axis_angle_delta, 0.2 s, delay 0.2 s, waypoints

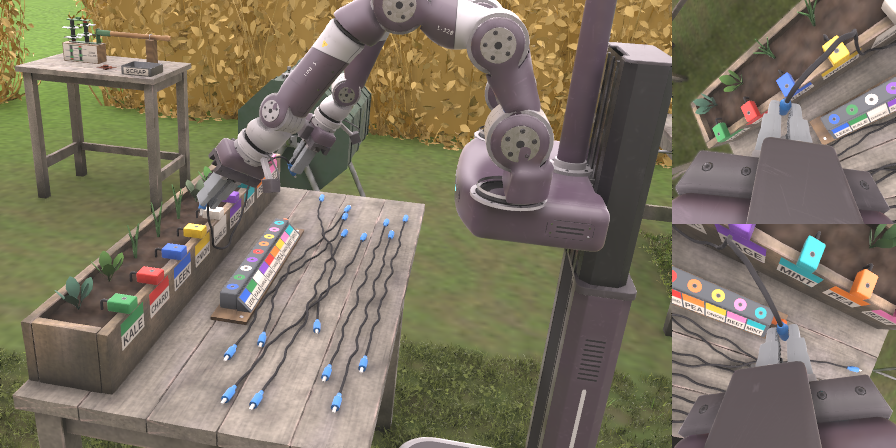R 537 -207 186, 50 1 -87, 51 -82 28, 12. L 600 204 243, 62 0 -78, -58 -67 -46, 12. Base. Camera 151 1338 716, 16 -91 -39, -98 -20 5

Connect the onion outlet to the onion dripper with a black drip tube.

right position: 0.8 6.3 -1.0; rotation: 0.75 -0.52 -0.40 17.0; gripper: 0.7
left position: 3.2 -5.5 0.0; rotation: -0.96 -0.27 -0.05 17.1; gripper: 0.6
base: 0.0 0.0 0.0
